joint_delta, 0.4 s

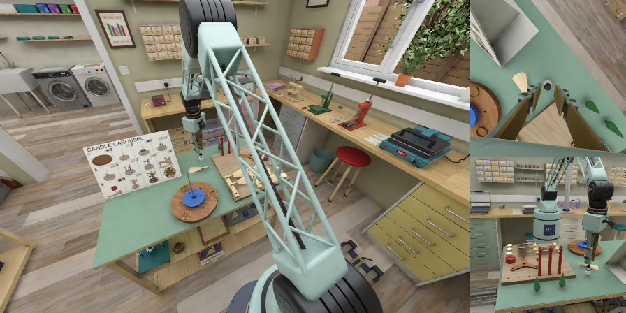R joints -2 48 86 0 46 -38, 914 35 112, 0 0 -100, 65 -76 0, 38. Torso joints 180. Base. Camera 56 174 758, 69 -32 -65, -42 -91 0

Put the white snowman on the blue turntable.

R501512506500481499500 B500500500
